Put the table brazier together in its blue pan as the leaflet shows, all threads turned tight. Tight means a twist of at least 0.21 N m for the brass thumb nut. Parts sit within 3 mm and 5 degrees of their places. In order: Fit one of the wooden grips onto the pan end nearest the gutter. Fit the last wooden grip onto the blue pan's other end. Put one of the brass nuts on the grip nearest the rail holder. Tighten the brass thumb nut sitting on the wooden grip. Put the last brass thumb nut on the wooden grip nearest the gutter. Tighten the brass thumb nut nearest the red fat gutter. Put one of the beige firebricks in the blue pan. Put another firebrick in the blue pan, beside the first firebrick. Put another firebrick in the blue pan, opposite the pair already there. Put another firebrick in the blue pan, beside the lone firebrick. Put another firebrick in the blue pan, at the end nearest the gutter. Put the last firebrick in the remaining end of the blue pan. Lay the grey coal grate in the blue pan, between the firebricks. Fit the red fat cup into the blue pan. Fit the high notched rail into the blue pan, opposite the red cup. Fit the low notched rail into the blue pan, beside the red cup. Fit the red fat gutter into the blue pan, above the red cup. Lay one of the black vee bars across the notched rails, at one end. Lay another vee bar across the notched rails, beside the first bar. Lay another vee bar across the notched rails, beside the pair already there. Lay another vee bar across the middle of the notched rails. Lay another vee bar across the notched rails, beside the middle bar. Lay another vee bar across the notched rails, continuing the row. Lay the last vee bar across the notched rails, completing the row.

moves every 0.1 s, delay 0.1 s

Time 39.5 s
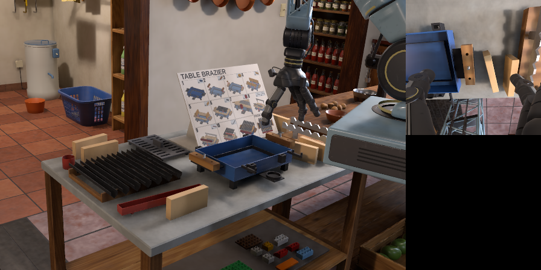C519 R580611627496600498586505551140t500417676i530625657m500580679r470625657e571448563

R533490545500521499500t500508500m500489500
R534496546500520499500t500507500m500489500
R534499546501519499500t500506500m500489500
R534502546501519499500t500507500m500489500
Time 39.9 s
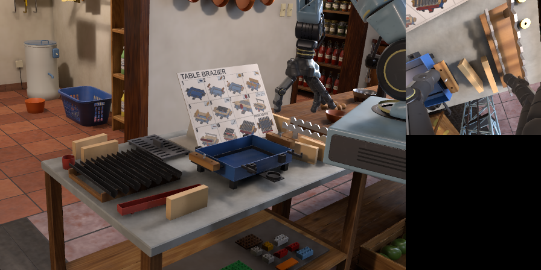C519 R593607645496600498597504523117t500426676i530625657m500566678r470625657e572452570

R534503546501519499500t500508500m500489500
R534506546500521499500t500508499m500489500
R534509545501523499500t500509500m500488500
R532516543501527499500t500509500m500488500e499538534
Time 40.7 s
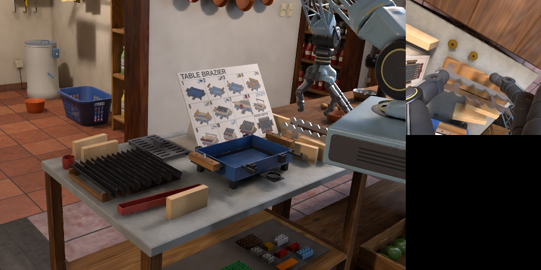C519 R619620677499600499589500454072t500444676i530625657m500539678r470625657e573479596

R501544501501515499500t500510500m500495500
R499534499501507499500t500511500m500496500
R499523499501503500500t500512500
R501511499t500512500m500498500
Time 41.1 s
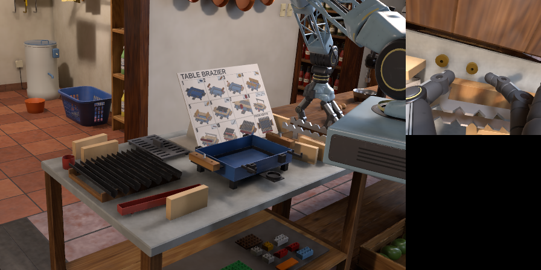C519 R619636678500600499579499438053t500455676i530625657m500531678r470625657e571493603

R500504500t500512500
Rt500505499i500499501m500491498r500499501
Rt500501500i500500499m500499500r500499500
Rt500502500
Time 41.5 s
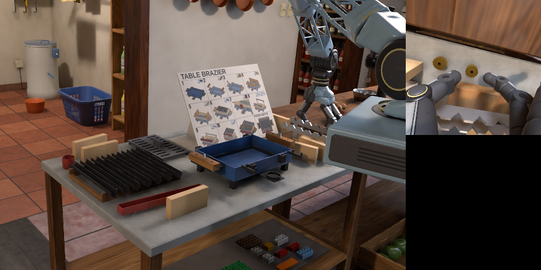C519 R620638678500600500578500438040t500465676i530625657m500529678r470625657e572494604

R499501500t500503500m500504501r500501499
R498503500i500505496r500505496
R498508500i500505496r500505496
R499514500
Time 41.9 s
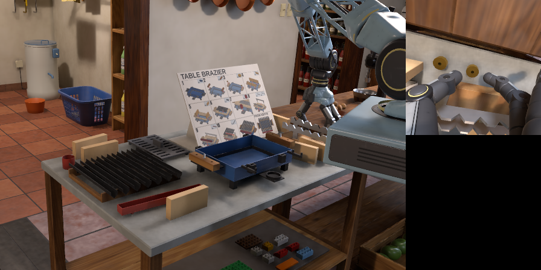C519 R619639678500600500578500438039t500467676i530621660m500529678r470624658e572495604

R500516500t500503500i500502498m500497500
R500513500t500505500m500495500
R500507500t500505500r500501499
R500503499t500505500m500495500
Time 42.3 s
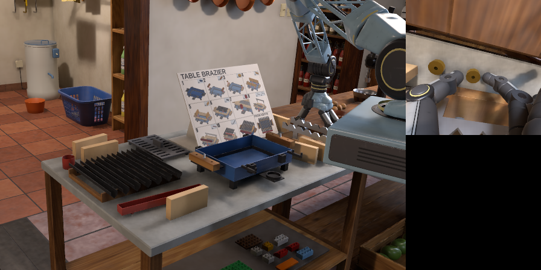C519 R619644679500600500578500438032t500470676i530624657m500526678r470624658e572498606

Rt500505500m500495500
Rt500505500
Rt500503499m500496499r500501499
R500500500t500508497i500495504m500488495r500499501
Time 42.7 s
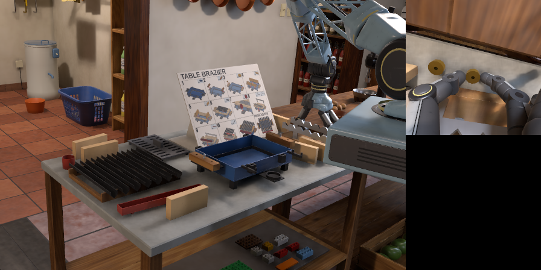C519 R619644679500600500578500438025t500474676i530625657m500522678r470623659e572498606

R500495500500498500500t500513495i500493506m500480492r500495504
R500486500500495500500i500493506m500480492r500491507
R499473499500487500500t500513496i500492506m500480493r500491507e500481491
R499464498500478500500i500492506r500492506
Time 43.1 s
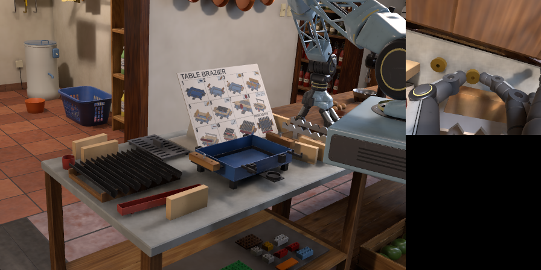C519 R619641679500600500581500442021t500475675i530618663m500520677r470616664e572496606

R497458496500469500500i500492506r500492505
R497456495499463499500i500492505r500492505
R494458493499460499500t500511496i500492505m500482493r500493504
R492463492499459500500i500492505m500483494r500492504
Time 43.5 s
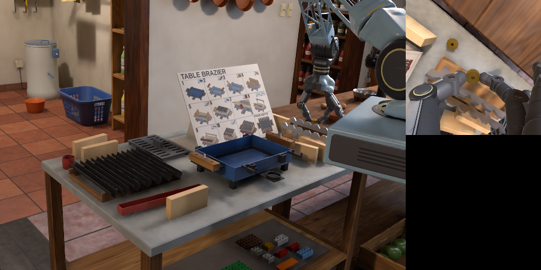C519 R618624677500600500599500483021t500476675i530608670m500520677r470607670e575483600

R492469489499459500500t500510497i500492504m500484494r500493504
R493473488499459500500m500485494r500494503
R491476488499459500500t500509497r500494503
R490478487499460500500i500496502r500496502e512475484
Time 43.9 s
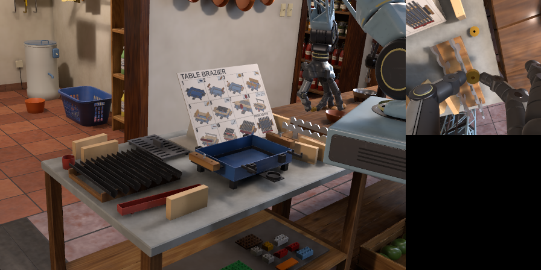C519 R614612673500600500592500540021t500476675i530599674m500520678r470599675e580469592

R489480486500460500500e512476484
R488483484500460500500i500496502m500486495r500498501e513477484
R488485483499460500500e515478485
R488487482499460500500e515480485
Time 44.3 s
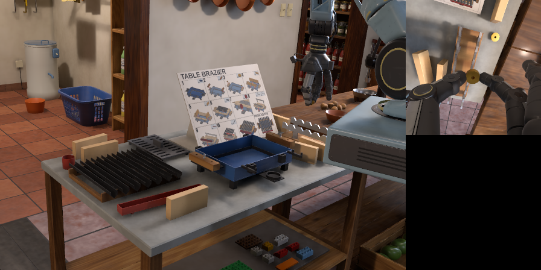C519 R610605667500600501556499583022t500476675i530595676m500520678r470596676e585459585

R487489482499459500500e514482485
R486491480499459500500
R485492480499460500500
R484494479499460500500
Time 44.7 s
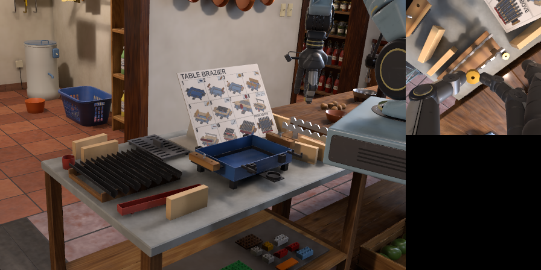C519 R604601659500600500501500600022t500476675i530595676m500520678r470595676e591451579

R483496477500460500500
R482497475500459500500
R479499469499460500500
R475500465499460500500
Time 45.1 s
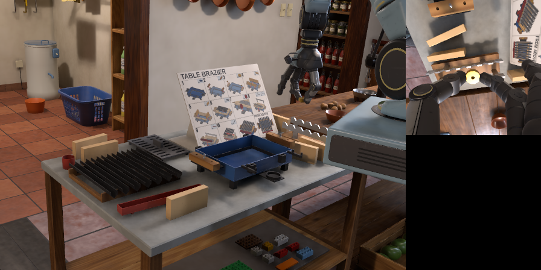C519 R597599650500600501447500585022t500476675i530595676m500520678r470595676e596445573

R472501463500460501500
R473502463500459501500
R476504466499460500500
R478506469499460500500
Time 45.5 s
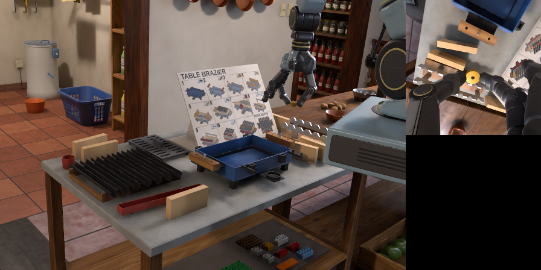C519 R586600635500600501409499542022t500476675i530595676m500520678r470595676e599440567

R480508473500460500500
R484511476500460501500
R487514482500460501500
R491518488499460500500
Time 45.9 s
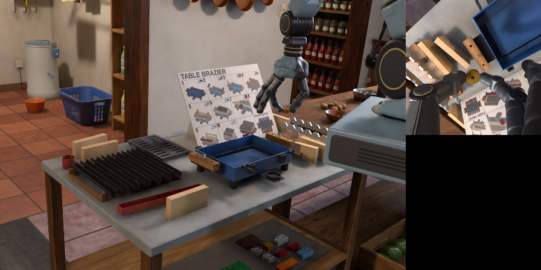C519 R579603626500600501400500493022t500476675i530595676m500520678r470595676e601438565

R495526493499463500500
R498532497500468501500
R499531499500478501500
R500523500500488501500
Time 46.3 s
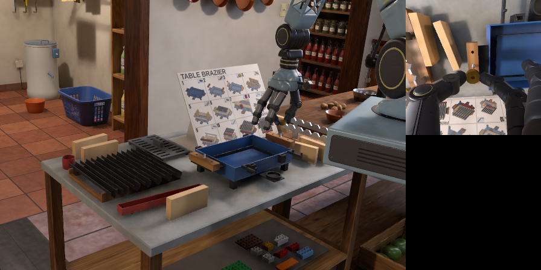C519 R576613623500600499417499444022t500476675i530595676m500520678r470595677e604443573

R499512500500495500500
R500504500
hold
hold
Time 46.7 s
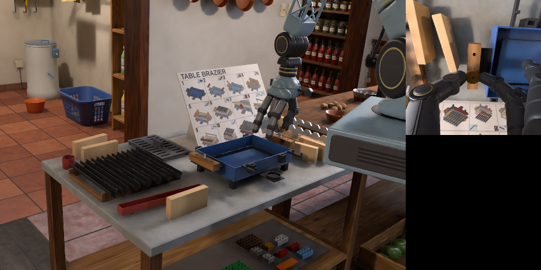C519 R576619623500600499424499435022t500476675i530595676m500520678r470595677e603447579

hold
R500502500501500500500
R500504499501500499500
R499505499
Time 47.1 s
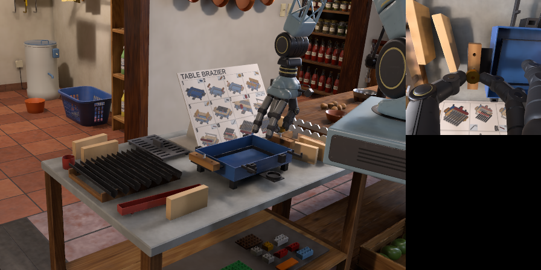C519 R576620623500600500424500435022t500476675i530595676m500520678r470595677e603447578

R499505500
R500505500500499500500
R500504500
R500502500
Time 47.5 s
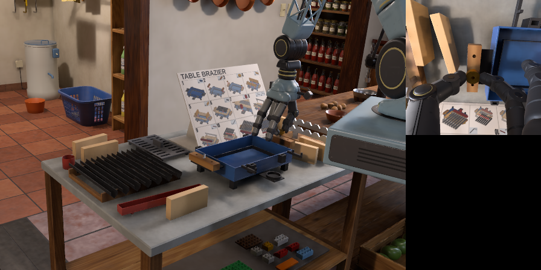C519 R576622623500600500424500435022t500476675i530595676m500520678r470595677e601448580

hold
hold
hold
R500500500
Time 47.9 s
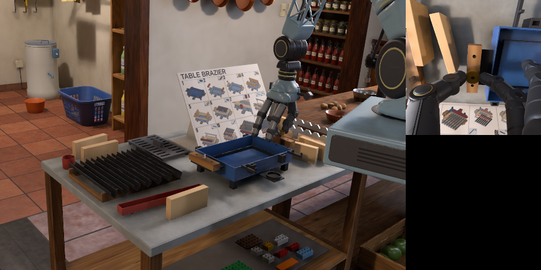C519 R576622623500600500424500434022t500476675i530595676m500520678r470595677e601449580

R500501500500500499500
R500503500
R499504500
hold
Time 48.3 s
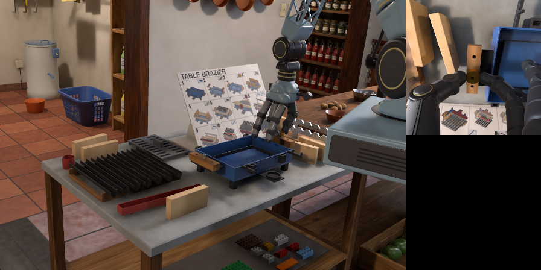C519 R576623623501600500424501434021t500476675i530595676m500520677r470595677e600449580

R500502500
hold
hold
R500502500500512500500t500515495i500502499m500477491r500501499
R500502500500525500500t500519493i500501499m500471487
